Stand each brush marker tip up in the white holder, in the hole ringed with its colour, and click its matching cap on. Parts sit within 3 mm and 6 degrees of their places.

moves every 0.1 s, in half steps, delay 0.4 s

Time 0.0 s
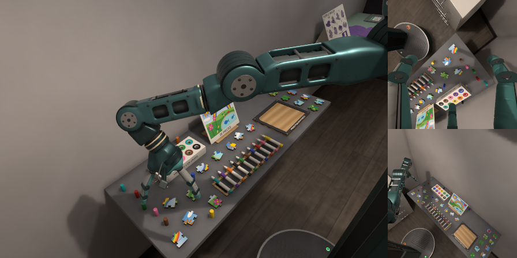C539 R471645362500600500410500543148t500416653i573542653m427542653e517567375

hold
R504506502501504497500t500506500i495497500m505497500
R512514507503510493500t500512500i490494500m510494500
R525530515507518488500i490494500m510494500
R536542524510528483500t500509500i491495500m509495500
R549554537514538478500t500506500i491495500m509495500
R560562546518544473500t500505500i491495500m509495500
R567564553520546469500t500505500i491495500m509495500
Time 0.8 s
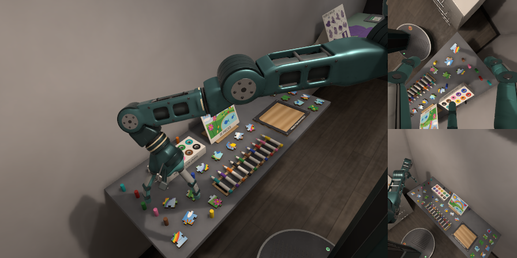C539 R473648364505600502413503550131t500426653i564537653m436537653e518570375

R572564557522546468500t500507500i491495500m509495500
R574560559522546468500t500508500i490494500m510495500
R576556559522548468500t500508500i490494500m510494500
R577552561522548468500t500508500i490494500m510494500
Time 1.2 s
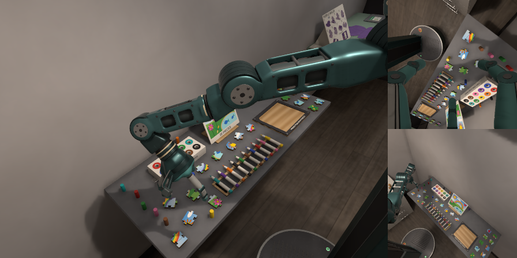C539 R486660373525596510433510574111t500433653i554531653m446531653e519578381

R579548560524546467500t500508500i490494500m510494500
R581546559522544468500t500508500i490494500m510494500
R580542557521544471500t500508500i489494500m511494500
R580540554521546471500t500511500i489494500m511494500e546558546
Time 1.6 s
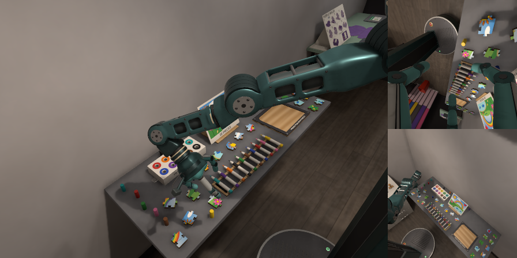C539 R502672385550586512465508593088t500443653i543525653m457525653e524591389

R586538555520546469500t500512500i489494500m511494500e563576547
R591538557519548470500t500512500i490494500m510494500e570574547
R593536555519550470500t500513500i495497500m505497500e570560549
R596536553519552470500t500513499i496497499m505497499
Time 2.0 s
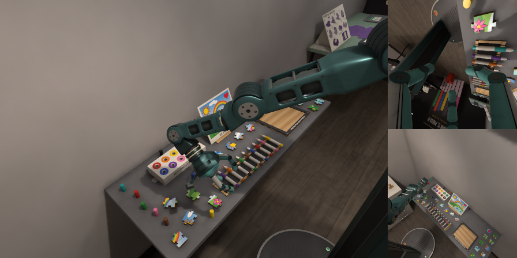C539 R520680397571571504498497600062t500453653i531518653m469518653e532603399

R595534552518554473500t500507499m502499499
R597534550518556476500t500505498i490494496m510494496
R600532548516556477500t500501500i499499500m501500500
R603530546515556480500t500503501
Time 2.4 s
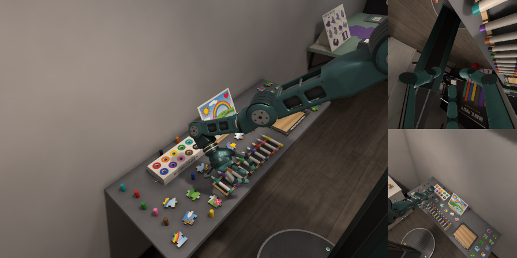C539 R539688408582554483531481593039t500469653i522513653m478513653e547616409

R603530546517558486500
R605528545518558490500t500502499i498499499m502499499
R605526545518558495500t500502500i501501500m499500500
R607522544521556498500
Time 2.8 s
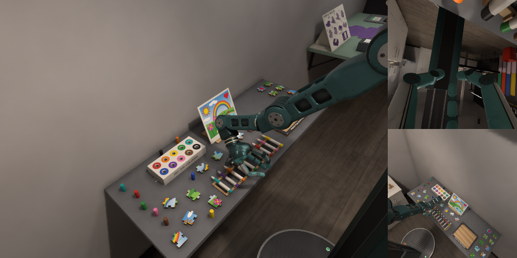C539 R560694417578544455561464570030t500473652i518511652m482511652e566627417

R607518544523552502500i502501501m498501501
R608512543527548504500
R609508540529544504500
R610504537531540503500
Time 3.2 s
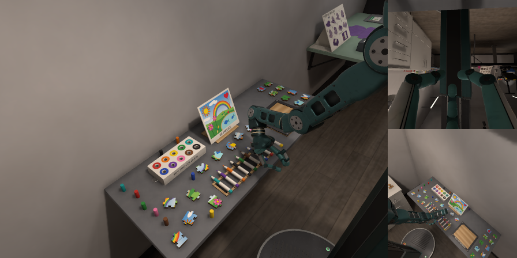C539 R581699426554549432582454533029t500476652i519511652m481511652e588634416

R610500534533534502500
R612496530536528500500
R613492528535524498500
R612488523535520495500
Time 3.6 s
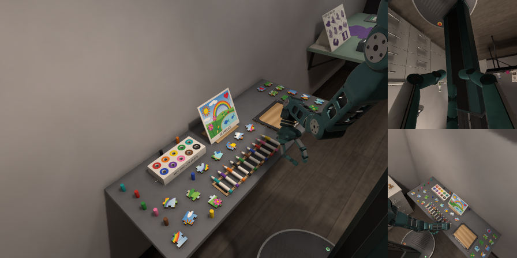C539 R603702434528564428589454493031t500476653i520512652m480512652e603638411

R610484520534518494500
R604484514532514490500
R592486511527508489500
R572490507520504491500
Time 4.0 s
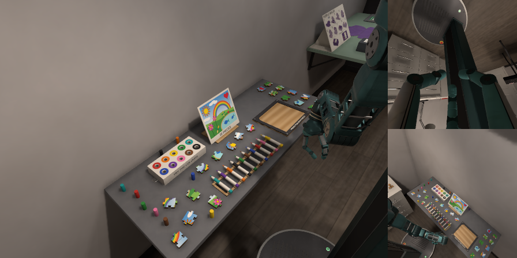C539 R626701440515580442584459464031t500476653i520512652m480512652e611640405

R549496505514502493500
R529500504508502494500
R514502503505500497500
hold
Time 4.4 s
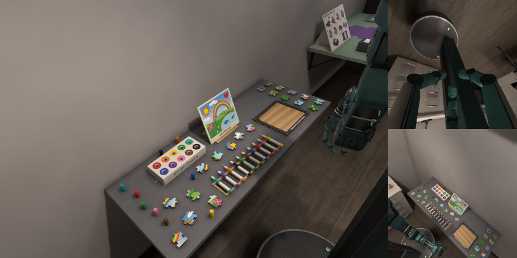C539 R645698442515589457578463450031t500476653i520512652m480512652e616640402

hold
hold
B503500502
B511500509
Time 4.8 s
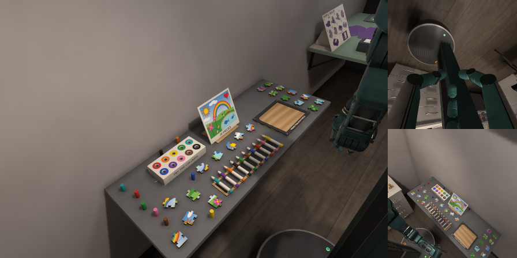C539 R649699443517591461577464447031t500476653i520512652m480512652e616640401

B524500520
B538501532
R491500504 B549502542
B558503549
B563503552
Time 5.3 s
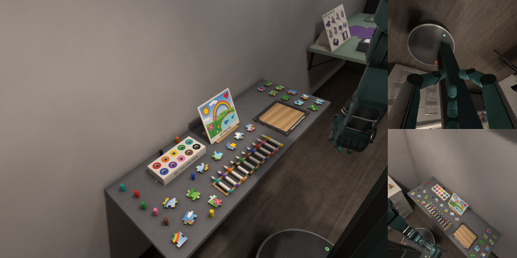C539 R647699444517591462578464449031t500476653i520512652m480512652e611640403

B566503553
B564503552
B559503549
B552502543
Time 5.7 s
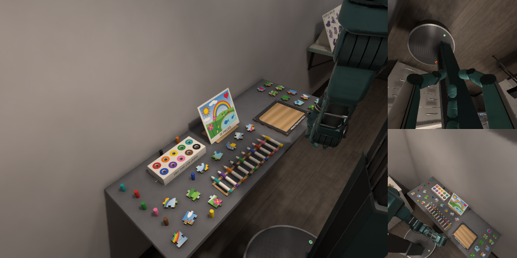C539 R617699455522591464584464459031t500476653i520512652m480512652e586640410

B542502534
B530501524
B516501512
hold
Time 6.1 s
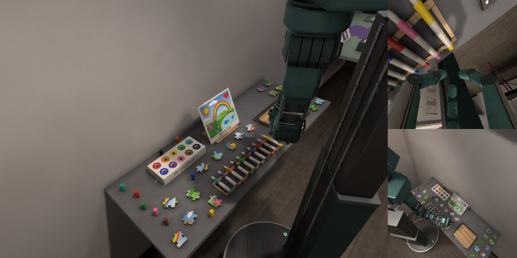C539 R580699463527591468589463472031t500476653i520512652m480512652e558640414

hold
hold
hold
hold
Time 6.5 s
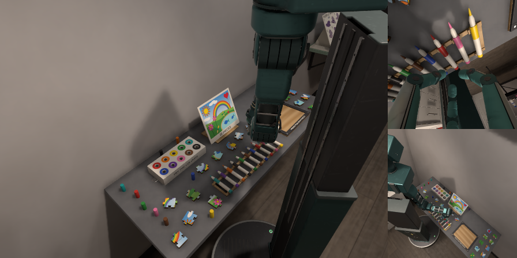C539 R564699465530590469590463477031t500476653i520512652m480512652e548640414

hold
hold
hold
R502498500
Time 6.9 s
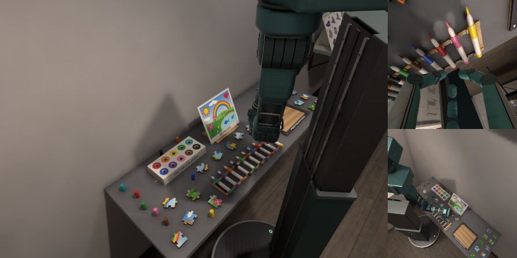C539 R566699465529591469590464477031t500476653i520512652m480512652e549640414

R500488500
R500484500
R502510500
R504544499500502500500
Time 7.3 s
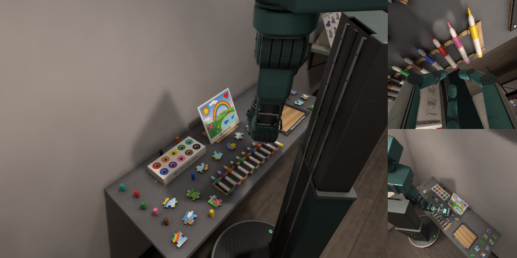C539 R566699465529591469590463477031t500476653i520512652m480512652e549640414

R504552499
R502540501
R500520502
hold
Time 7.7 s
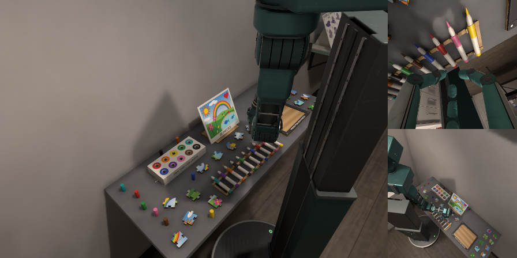C539 R566699465529591469590463477031t500476653i520512652m480512652e549640414

R498500500
hold
hold
hold
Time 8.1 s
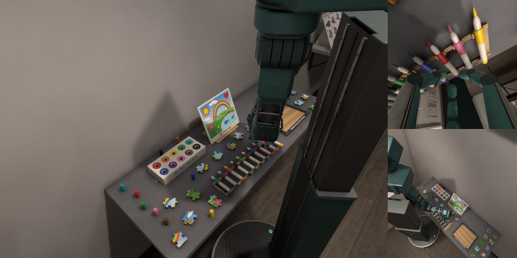C539 R566706465529591469590463476031t500476653i520512652m480512652e549640415

R497510497
R495520495
R495528495
R498532499
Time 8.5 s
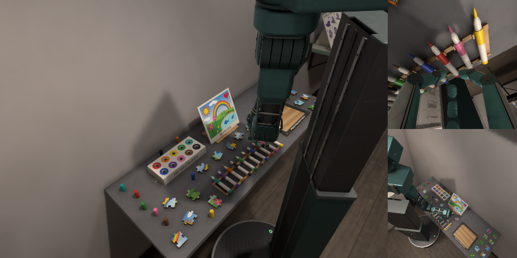C539 R566706465529591469590464476031t500476653i520512652m480512652e549640415

R498530500
R500526500
R500514500
hold
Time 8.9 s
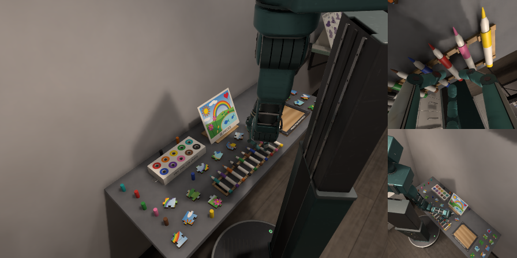C539 R565712464529591469590463476031t500476653i520512652m480512652e549640415

hold
R502502500t500502500i498499500m502499500
Rt500504500i496497500m504498500
Rm504497500
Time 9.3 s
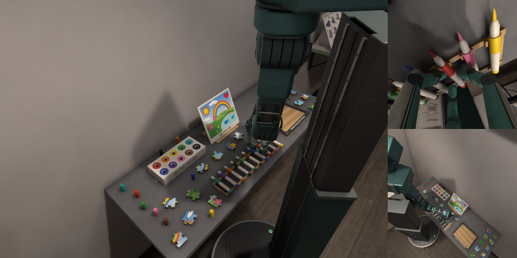C539 R565715464529591469590464476030t500478652i520512652m480512652e549640416

Rt500504501i496497500m504497500
Rt500504501i495497500m505497500
Rt500499500i500500499
Ri500500499m505497500
Rm505497500
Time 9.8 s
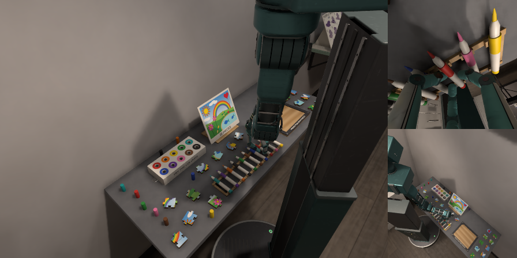C539 R565715464529591469590464476022t500481652i517510653m483510653e549640416

Rt500505499i494497498m504498498
Rt500509497i489494496m507496495
Rt500508498i490494497
Rt500504499m505497497
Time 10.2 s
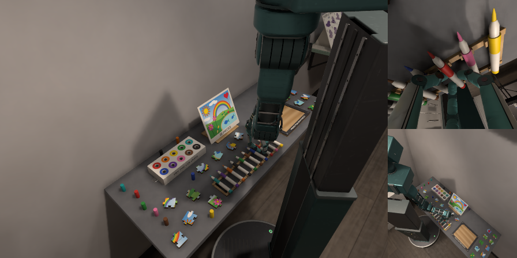C539 R565715464529591469590464476019t500481652i518510653m487507653e549640416

Rt500504498i489494495m505497497
Rt500505498i487493494m506497497
Ri487493493m506497497
R500498500m506497497
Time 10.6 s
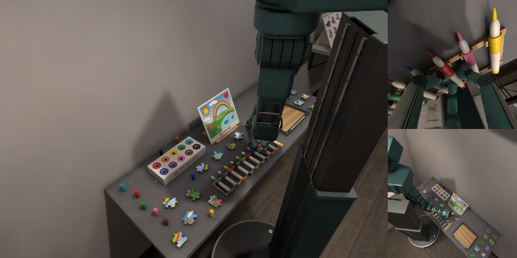C539 R565715464529591469590464476015t500486652i517510653m489506651e549640416

R500488500m506498497
R498474499i488494494m506498497
R486460493i488494494m506498497
R469452483i487494494m506498497
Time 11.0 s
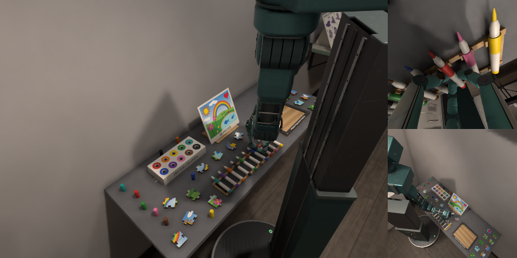C539 R565715464529591469590464476014t500486652i517510653m489506651e549640416

R441452469i486493493m507498497
R418458459t500506497i485492492m508498496
R402464454501498504500t500507497i484492492m509497496
R398468455505496511500t500507496i483492491m510497495
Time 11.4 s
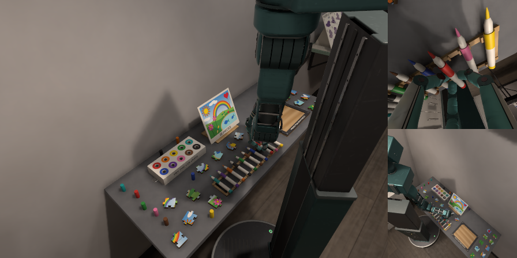C539 R564709463529591469590464476014t500486652i517510653m489506651e548641412

R395472458513492526500i483492491m510497495
R395474460520488538500i483492491m509498496
R396476464524486546500i483492491m509498496
R395478467526486545500i483492491m509499496
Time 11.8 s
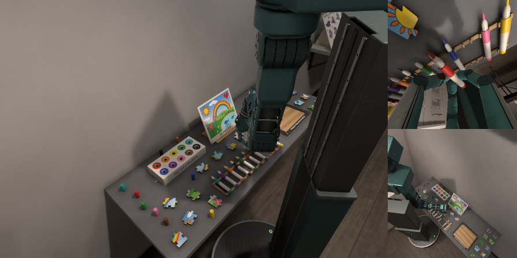C539 R546700455528592471591465477014t500486652i517510653m489506651e543643400

R391482470525486543500i483492491m509499496
R388484472523486544500t500506497i483492491m509499496
R389486476523488544500i482493491m509499496
R387486479523488544500i482493490m509499496
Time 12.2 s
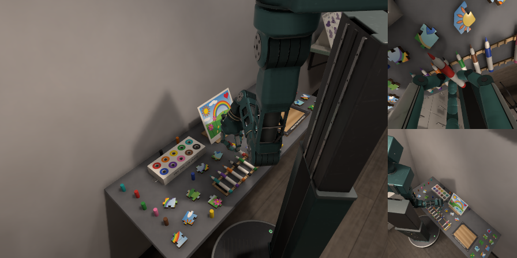C539 R524695448505599486598493482013t500487651i517510653m490506651e543643385

R388488481523488542500i482492490m509500496
R388490481523486544500i482493490m509500496
R387492485526486545500i482493491m509500497
R386496487526486545500t500506498i482493491m509500497
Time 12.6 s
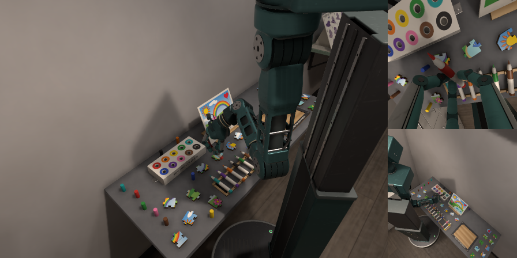C539 R500692442476597502597524493013t500487651i517510653m490506651e547642375

R386498491526486547500i482493491m509500497
R391502492527486549500i482493490m509500496
R400506496529486550500i482493491m509500496
R411510500528486547500i482493491m509500496
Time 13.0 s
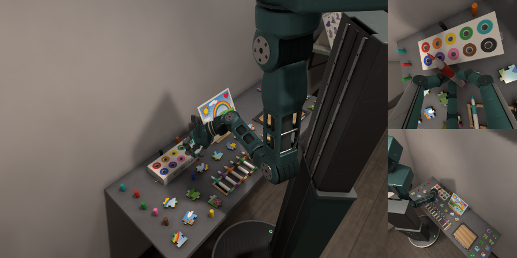C539 R476689439448584514586551509013t500487651i517510653m490506651e552642375

R425514504522490540500i482493491m508500496
R437518505516492529500i482493491m508500496
R457522502508496515500t500503498i486495494m505501498
R478524501i486495494m505500498
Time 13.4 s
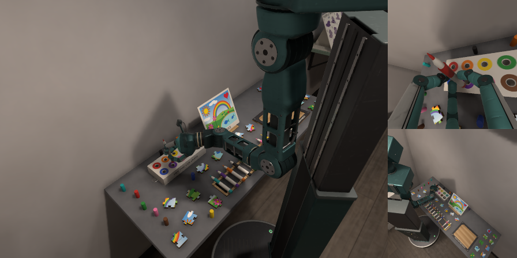C539 R453689437422559521562572530013t500486652i517510652m490506651e548643385

R494516500i486495494m505500498
R498506500i486495493m505500498
Ri486495494m505500499
Ri486494494m505500499
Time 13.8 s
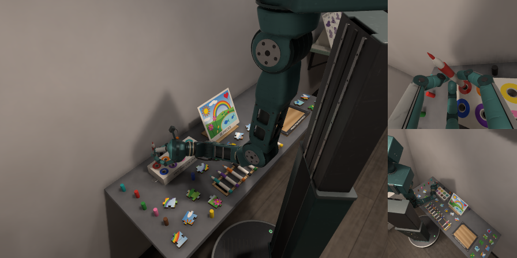C539 R441692437412542522548579539013t500486652i517510653m490506651e539643394

Ri486494494m505500499
Ri486494494m505500498
Ri486494493m505501497
Rt501504499i486494493m505501498
